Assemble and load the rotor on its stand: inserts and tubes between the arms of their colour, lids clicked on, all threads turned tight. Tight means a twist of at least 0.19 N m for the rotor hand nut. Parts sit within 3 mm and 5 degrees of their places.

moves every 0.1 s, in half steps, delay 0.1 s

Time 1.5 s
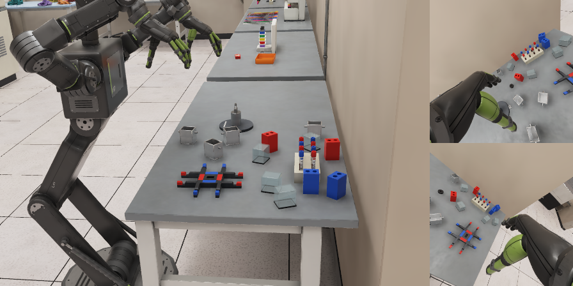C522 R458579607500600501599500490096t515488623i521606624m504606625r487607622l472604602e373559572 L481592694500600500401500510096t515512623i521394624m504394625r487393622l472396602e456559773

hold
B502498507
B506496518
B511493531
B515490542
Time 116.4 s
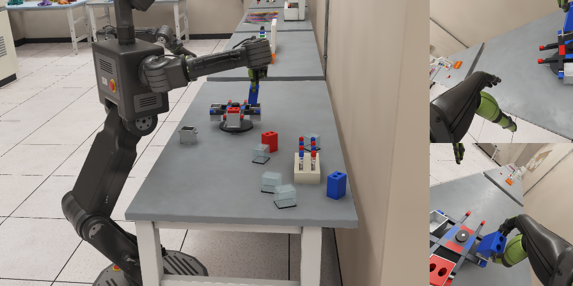C522 R532639746500599517517484597043t515514624i524573625m506573625r490543556l478541551e527582640 L464637796501600500415500447096t515512623i521394624m504394625r487393622l472396602e370593810

hold
R498498497
R498496497
R499484498501500497500
R499472498500502493500
R496480498500502486500
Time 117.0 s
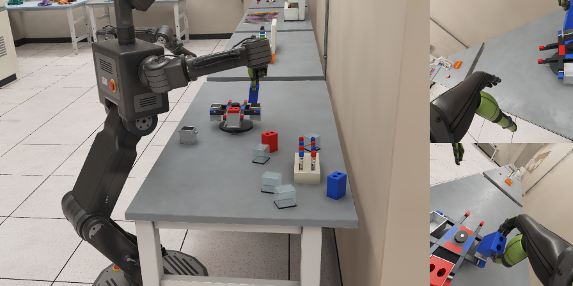C522 R532637746502599517517483597043t515514624i524573625m506573625r490543556l478541551e527582640 L464637796501600500415500447096t515512623i521394624m504394625r487393622l472396602e370593810

R493496497500502481500
R494510499499502484500e498490508
R496520498499502491500e501502509
R498514497e501504504
hold
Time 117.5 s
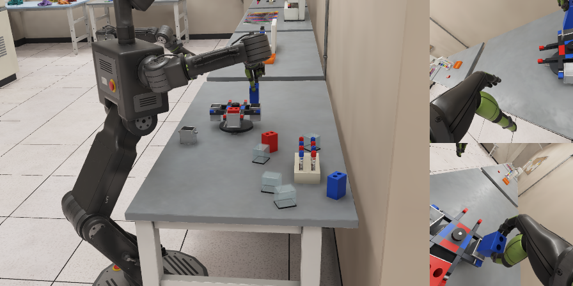C522 R532639747514598516516481597043t515514624i524573625m506573625r490543556l478541551e526579641 L464637796501600500415500447096t515512623i521394624m504394625r487393622l472396602e370593810

R499496498502500499500
R499496498
hold
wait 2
R499498496
R500498493
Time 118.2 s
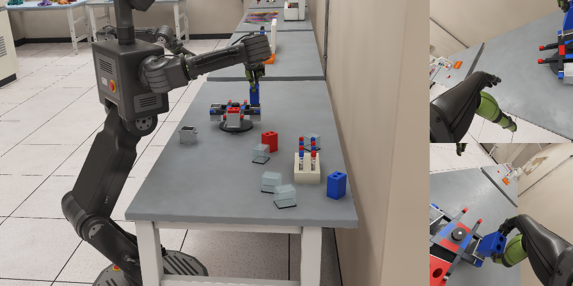C522 R532639747514598517516481597043t515514624i524573625m506573625r490543556l478541551e526579641 L464637796501600500415500447096t515512623i521394624m504394625r487393622l472396602e370593810

hold
hold
hold
R501506497
R499512496499500498500
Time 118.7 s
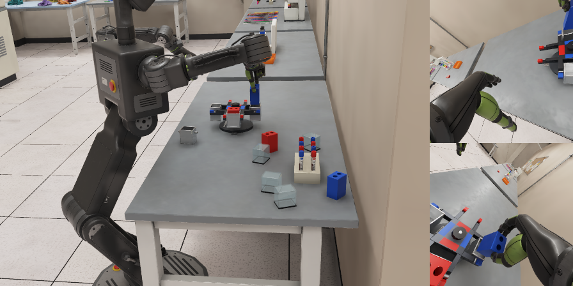C522 R532640746514597517516481597043t515514624i524573625m506573625r490543556l478541551e526579640 L464637796501600500415500447096t515512623i521394624m504394625r487393622l472396602e370593810

R499512496
R498510497
R498506494
R498504494496500501500
R501506504485500503500
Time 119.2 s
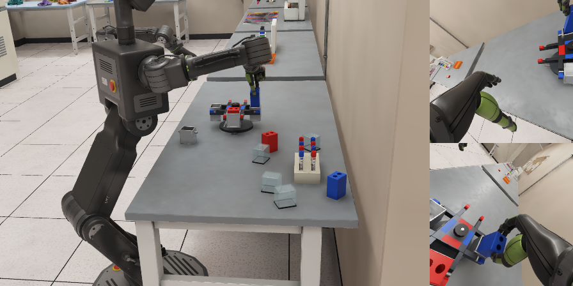C522 R532643745515598516516482597043t515514624i524573625m506573625r490543556l478541551e527581640 L464637796501600500415500447096t515512623i521394624m504394625r487393622l472396602e370593810

R503510515476500504500
R501518516479500504500
R499528510488500503500t502519497i498490498
R499540503496500501500e501514523
R499544498e502518518
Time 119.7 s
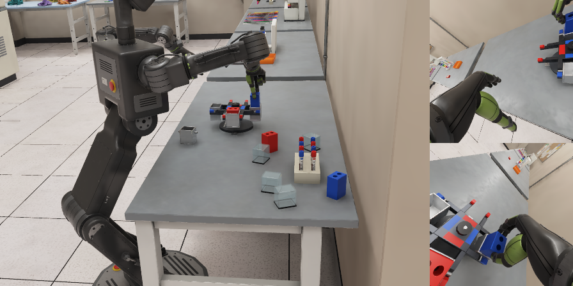C522 R533649748512599500517498599043t516514624i523573625m506572625r490543556l478541551e526580650 L464637796501600500415500447096t515512623i521394624m504394625r487393622l472396602e370593810

R498540497e503522512
R499530498e503518508
R499514498
hold
hold
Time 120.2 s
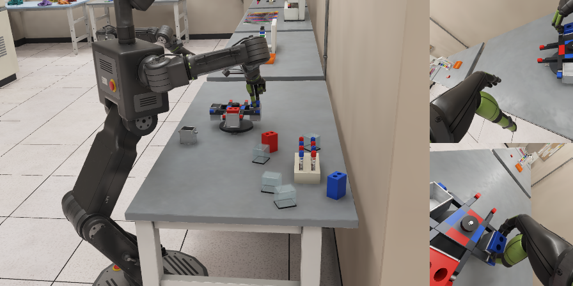C522 R533658749512599500516498599043t516514624i523573625m506572625r490543556l478541551e526584653 L464637796501600500415500447096t515512623i521394624m504394625r487393622l472396602e370593810

hold
Rt500517498i500491499m500492498
R499496498t500508499i500496499m500497499
Rt500499500i500501500m500501500
R499494498t500498500i499503500m500503500
R501486497t500496500i499504500m500504500
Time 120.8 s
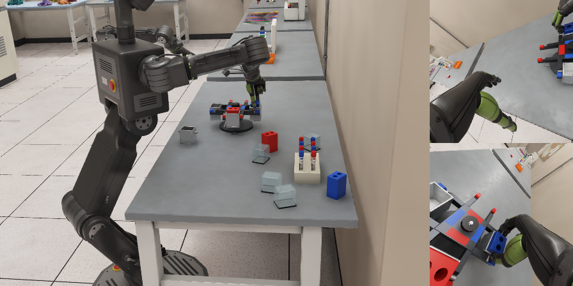C522 R533658749512599500517498599045t516513624i523573625m506573625r490543556l478541551e526584653 L464637796501600500415500447096t515512623i521394624m504394625r487393622l472396602e370593810

R499476496t500494500i500509500m500510500r500499502l500499502
R498470497m500508500r500498506l501498505
R498470497t499500500r500499504l500499504
R499480498t499503500i501502500r500497504
Rr500498504l500500502
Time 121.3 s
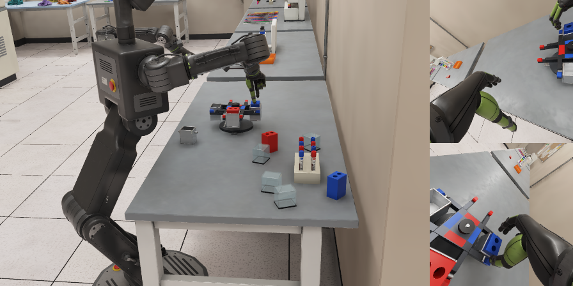C522 R533652749512599501516497599061t516507624i523583625m506583625r490541560l478540555e526581652 L464637796501600500415500447096t515512623i521394624m504394625r487393622l472396602e370593810

hold
R499498496
Rr500500502l501500502
Rt500498501i499504501m500496499
Rt500491501i497511501m499482490r500501501
Rt500484500i494517500m499464469r500501501l500499501
